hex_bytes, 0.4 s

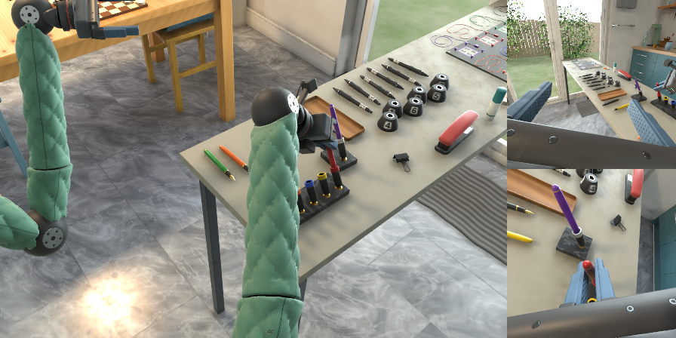R 167 653 739, 61 71 36, 79 -46 -41, 11. L -277 472 985, 97 7 23, 21 22 -95, 110. Camera 762, 0 70 71, 100 0 0

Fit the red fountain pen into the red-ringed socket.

7EF7FC80C800800800B31800800800800800800000
